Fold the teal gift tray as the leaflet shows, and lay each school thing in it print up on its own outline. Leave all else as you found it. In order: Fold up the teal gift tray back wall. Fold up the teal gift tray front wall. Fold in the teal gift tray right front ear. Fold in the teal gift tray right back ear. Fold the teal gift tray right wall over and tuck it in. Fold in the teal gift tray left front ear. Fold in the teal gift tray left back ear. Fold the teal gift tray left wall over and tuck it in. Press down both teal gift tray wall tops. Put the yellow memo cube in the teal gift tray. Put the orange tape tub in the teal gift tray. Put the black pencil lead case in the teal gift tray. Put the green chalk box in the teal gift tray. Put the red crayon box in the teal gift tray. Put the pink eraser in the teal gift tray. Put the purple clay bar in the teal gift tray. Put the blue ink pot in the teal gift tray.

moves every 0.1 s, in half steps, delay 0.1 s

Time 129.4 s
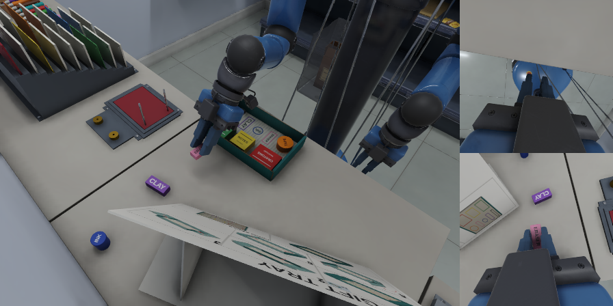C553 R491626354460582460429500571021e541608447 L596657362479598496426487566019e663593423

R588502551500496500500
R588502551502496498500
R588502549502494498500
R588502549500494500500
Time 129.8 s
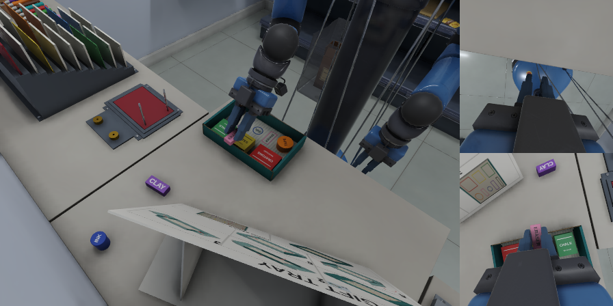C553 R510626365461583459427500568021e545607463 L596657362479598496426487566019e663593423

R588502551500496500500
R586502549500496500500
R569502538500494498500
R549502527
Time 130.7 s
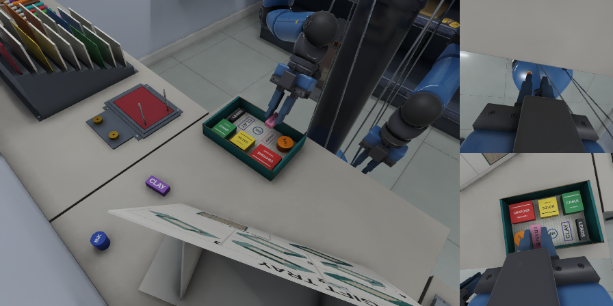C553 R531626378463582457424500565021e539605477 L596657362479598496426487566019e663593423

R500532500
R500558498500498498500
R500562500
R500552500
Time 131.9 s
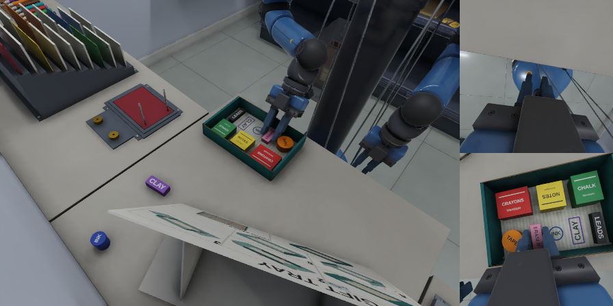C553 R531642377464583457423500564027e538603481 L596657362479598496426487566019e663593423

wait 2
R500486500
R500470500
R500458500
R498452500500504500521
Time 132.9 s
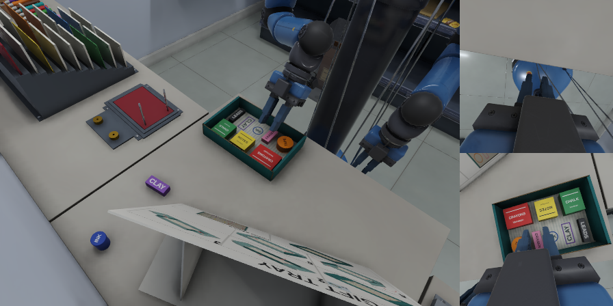C553 R526629375460584463434503575038e542606469 L596657362479598496426487566019e663593423

R433486460503536492500
R431494460501536492500
R429498462501538492500
R431500462501538492500
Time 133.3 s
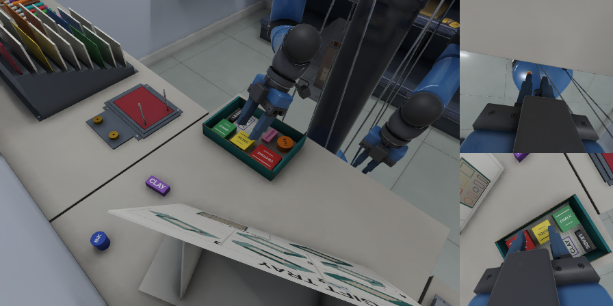C553 R510626366458587476458505591048e543608450 L596657362479598496426487566019e663593423

R431500460501536492500
R431500460501536492500
R431500460501536492500
R433500460501536492500
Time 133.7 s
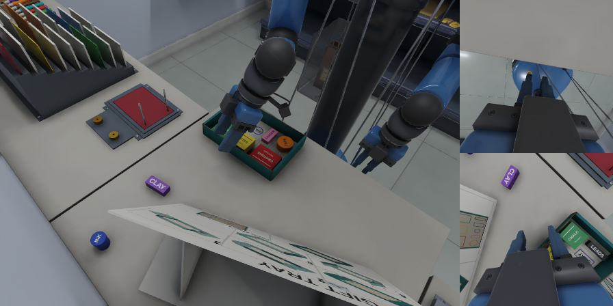C553 R495626357458590489486506599048e537605431 L596657362479598496426487566019e663593423

R433498460501536492500
R433498460501536494500
R433500458501536494500
R435500458501534492500
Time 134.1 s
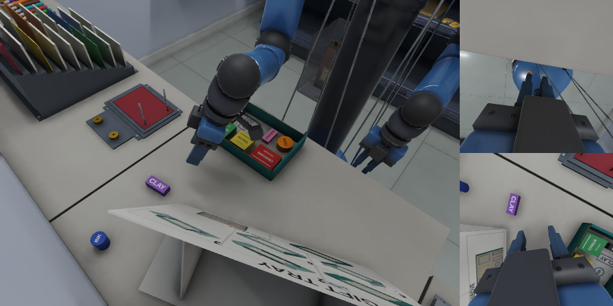C553 R479627348462593502515504599048e528598414 L596657362479598496426487566019e663593423

R435500458499534492500
R437500461499536492500
R450498469501536492500
R465498479501532492500
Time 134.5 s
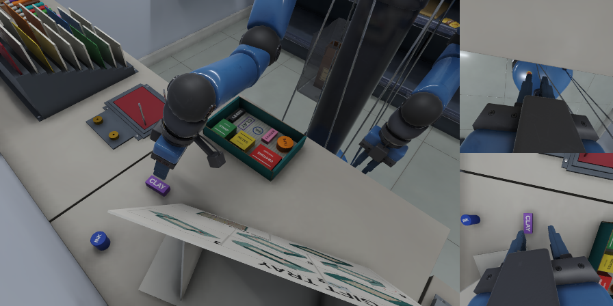C553 R465627339471595512542501591048e517586400 L596657362479598496426487566019e663593423

R483500490501520496500
R496500497
hold
hold
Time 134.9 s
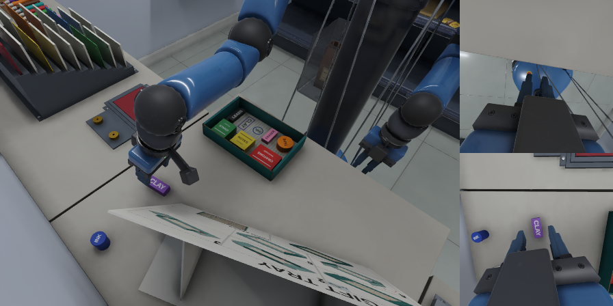C553 R462627337475595516553500585048e514583397 L596657362479598496426487566019e663593423

R500530500
R498560500
R498564500
R500550500498500500500
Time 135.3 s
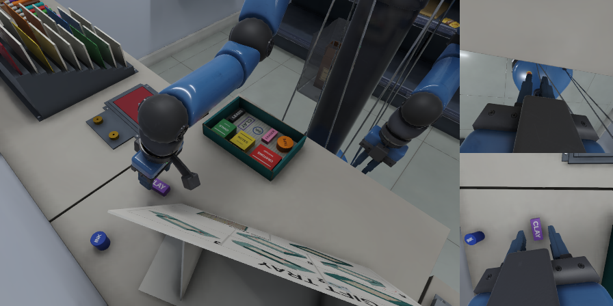C553 R462635337475595516553499585048e514583397 L596657362479598496426487566019e663593423

R502532500
R500518500
hold
R500500500
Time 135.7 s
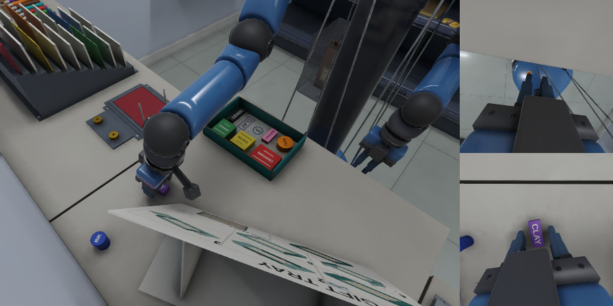C553 R462642337475596515553500585048e514584398 L596657362479598496426487566019e663593423

R500498500500500500473
hold
hold
R500500500
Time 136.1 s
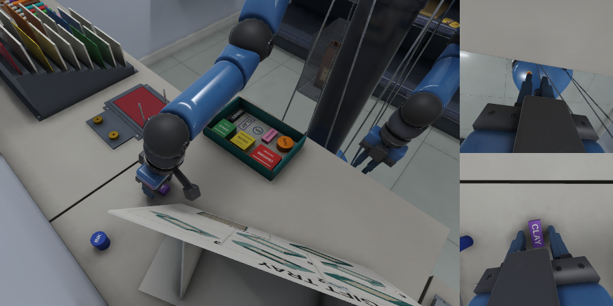C553 R462642337475596515553500585036e514584398 L596657362479598496426487566019e663593423

hold
hold
R500500500500500500496
R500500500500500500496
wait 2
R500486500
R500472500
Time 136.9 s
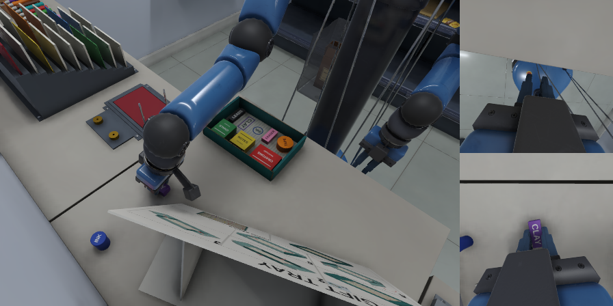C553 R462642337475596515553500585023e514584398 L596657362479598496426487566019e663593423

R500460500
R502454502500498500500
R512456514500484500500
R526464528500470500500
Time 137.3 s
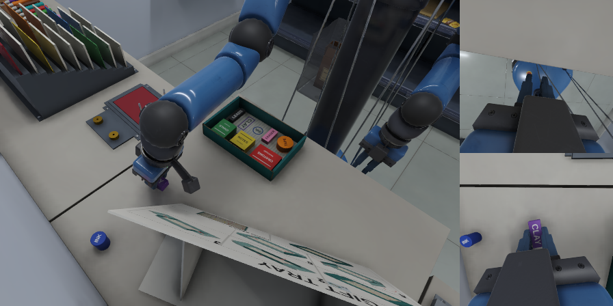C553 R462632337475596514551500586023e515585399 L596657362479598496426487566019e663593423

R538470542500464500500
R548474549502464500500
R551482554502464500500
R553492554502464500500
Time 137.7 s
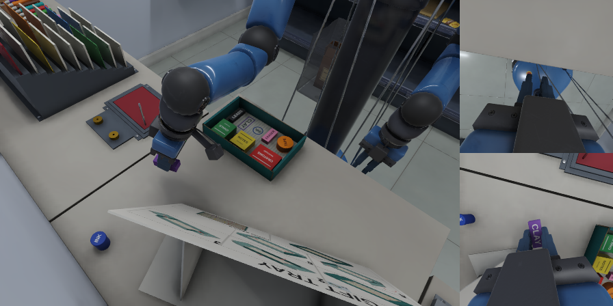C553 R470626345472596508529501596023e521593408 L596657362479598496426487566019e663593423

R555500554502464500500
R555502556500464500500
R555502556500462500500
R555500554502462500500
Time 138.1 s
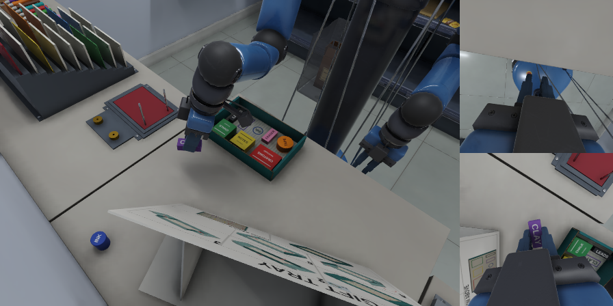C553 R483625359470595498497501600023e532604427 L596657362479598496426487566019e663593423

R553500554502464498500
R553502554500464498500
R555502554500464500500
R555500556500464500500
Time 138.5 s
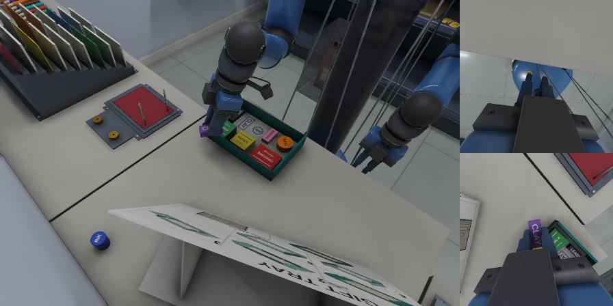C553 R494626369472596491472500596023e538607439 L596657362479598496426487566019e663593423

R555500556500464500500
R555500554500464500500
R555500554502464500500
R553500554502464498500
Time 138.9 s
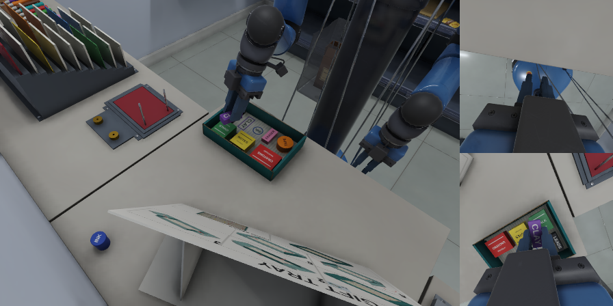C553 R508625383475595483443500582023e547607462 L596657362479598496426487566019e663593423

R542500542500464498500
R530500529500468500500
R516500514500480500500
R505500505
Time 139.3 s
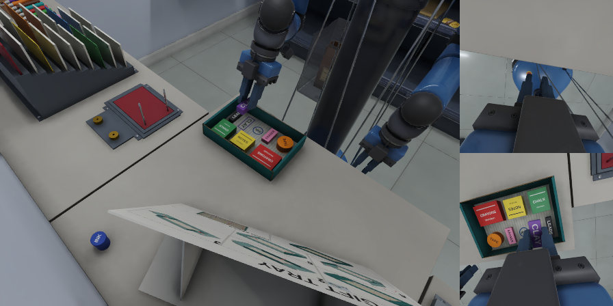C553 R516626392481595477424500565023e551605473 L596657362479598496426487566019e663593423

hold
hold
R500532500
R500562500
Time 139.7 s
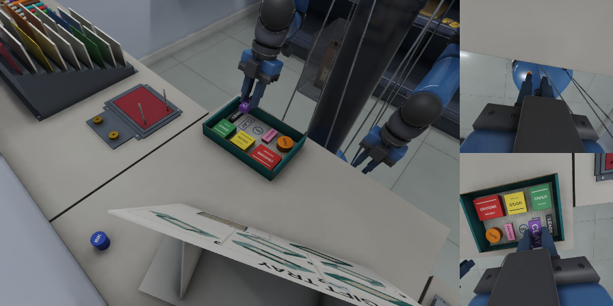C553 R516626392481595477424500564023e551605474 L596657362479598496426487566019e663593423

R500564500
R500554500
R500536500
R502520500500500500510
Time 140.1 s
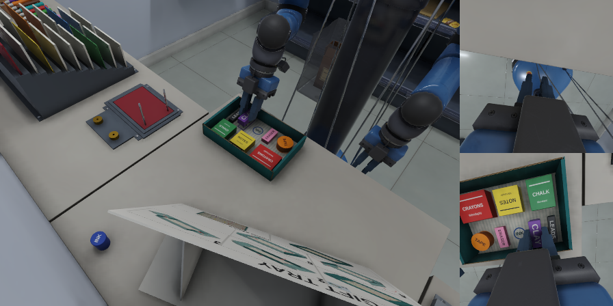C553 R516640392481596477424500565023e553604478 L596657362479598496426487566019e663593423

R502508500500500500506
R500502500
hold
hold
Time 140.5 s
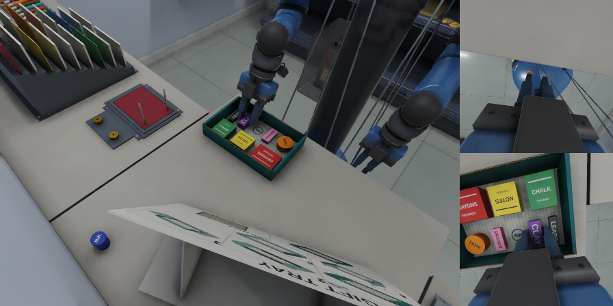C553 R516642392481596477424500565033e553604479 L596657362479598496426487566019e663593423

hold
hold
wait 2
R500486500
R500470500
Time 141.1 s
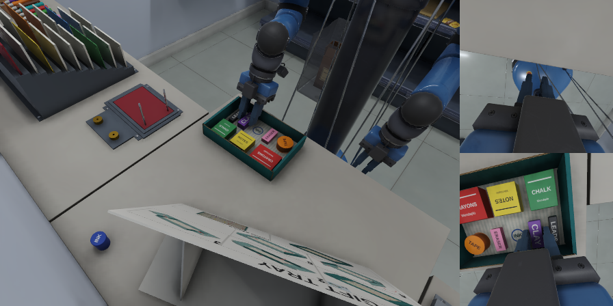C553 R516641392481596477424500565029e553604479 L596657362479598496426487566019e663593423

R500458500
R496454497500500500525
R479460477498500502500
R462468454495500503500
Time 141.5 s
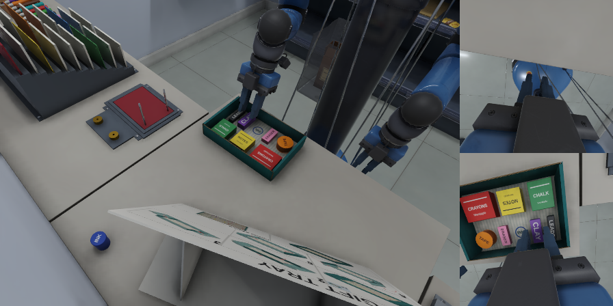C553 R516632391481595477424500564029e551605473 L596657362479598496426487566019e663593423

R447478436495498505500
R436486426495498505500
R430492421495500505500
R431496419495500505500
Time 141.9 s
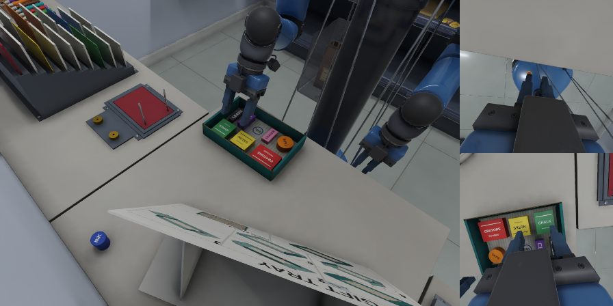C553 R503628376478594473423500564054e545608455 L596657362479598496426487566019e663593423

R433498420493498505500
R432498422493498505500
R432498422493500505500
R430498421493500505500
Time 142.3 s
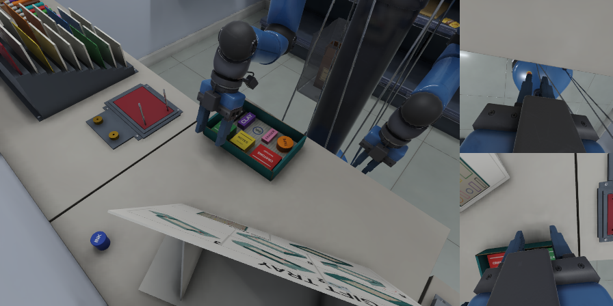C553 R487627358475592469422500563054e536607438 L596657362479598496426487566019e663593423

R431498419493498505500
R433498420493498505500
R432500422495500505500
R432500422495500505500
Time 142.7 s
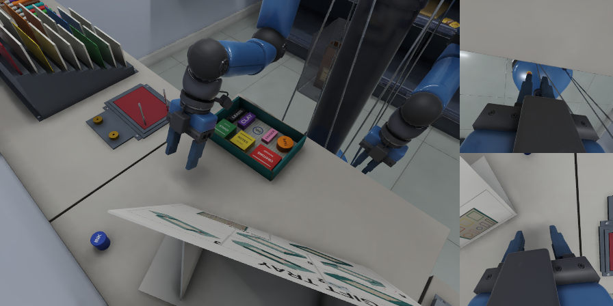C553 R472627341472589465422500562054e526601423 L596657362479598496426487566019e663593423

R433498420493498505500
R435498420493498505500
R434498422493500505500
R432500422493500505500
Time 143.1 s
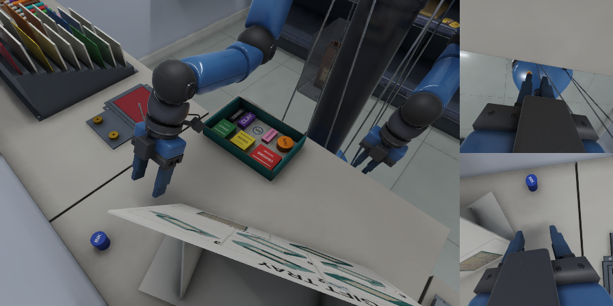C553 R457627323469587461421500562054e516592409 L596657362479598496426487566019e663593423

R433500420493498505500
R434498422493498505500
R448498438493500505500
R464500456493500503500
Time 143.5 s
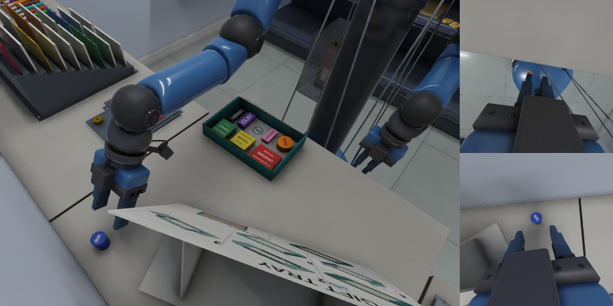C553 R442627306467584457421500561054e505577396 L596657362479598496426487566019e663593423

R483500477
hold
hold
R502500500500500502500
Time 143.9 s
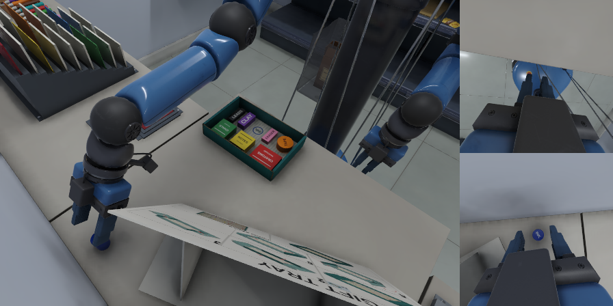C553 R438627302466583455421501561054e503574394 L596657362479598496426487566019e663593423

hold
hold
R500524500
R498546500
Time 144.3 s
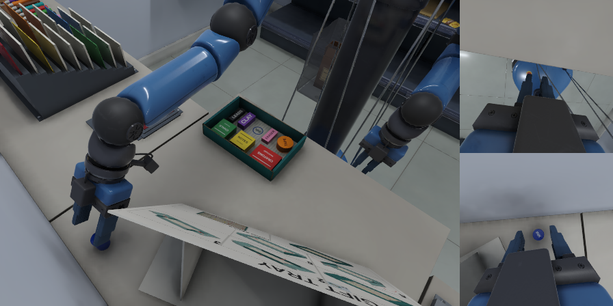C553 R438627301465582455421500561054e504574393 L596657362479598496426487566019e663593423

R498546500
R500536500
R502528500
R502516500
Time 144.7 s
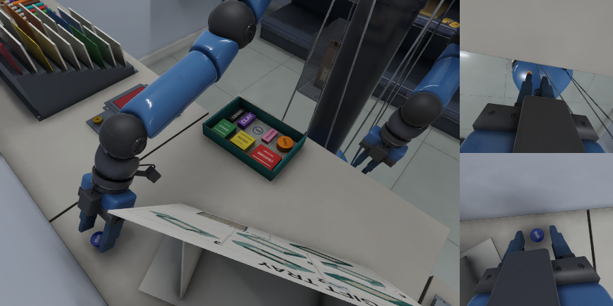C553 R438637301465583456421500561054e503571392 L596657362479598496426487566019e663593423

R500506500
hold
hold
R500498500500500500472
